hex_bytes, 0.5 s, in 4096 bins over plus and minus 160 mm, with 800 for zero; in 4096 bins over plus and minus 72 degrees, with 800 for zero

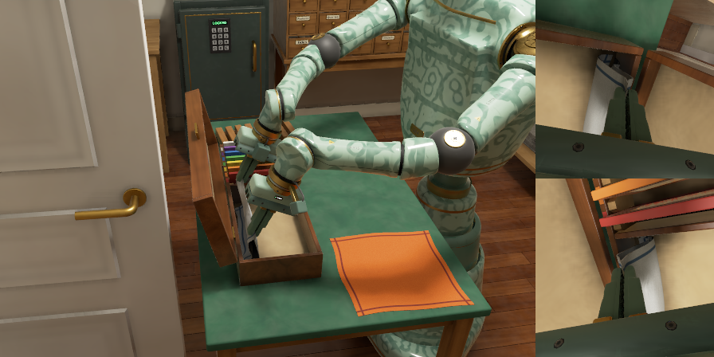R -60 721 1095, -43 90 -7, 89 44 15, 2. L -26 720 887, -44 90 -6, -88 -44 -16, 2. Base. Camera 1657, 0 55 83, 100 0 0

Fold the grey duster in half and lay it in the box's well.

809BE49006898037FBFFF8114208FD96E809802FE1800800800
